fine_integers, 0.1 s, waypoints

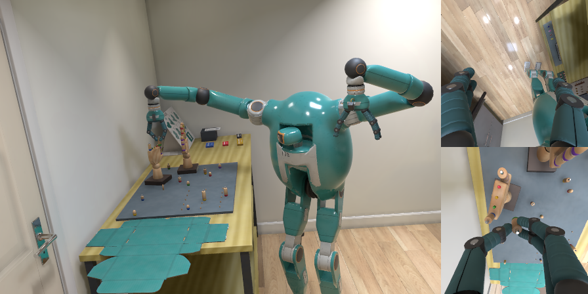R 347 -654 1108, -1 -2 -100, -56 83 -1, 6, tips 0 -11 145, 12 12 146, -12 12 146. L 368 348 1178, 0 0 -100, 0 -100 0, 126, tips 0 75 145, 12 -74 147, -12 -74 147. Base. Camera 1792 761 1560, -79 -56 -26, -55 82 -11
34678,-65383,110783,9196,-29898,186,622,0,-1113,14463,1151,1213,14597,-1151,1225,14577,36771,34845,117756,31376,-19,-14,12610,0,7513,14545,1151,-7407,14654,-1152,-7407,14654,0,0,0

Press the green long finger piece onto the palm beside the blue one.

35221,-70162,112404,8936,-29923,255,0,0,-500,14228,1151,694,14401,-1151,772,14389,36836,34881,117766,31410,16,-1,12610,0,7513,14545,1151,-7406,14654,-1151,-7407,14654,-12,22,-1
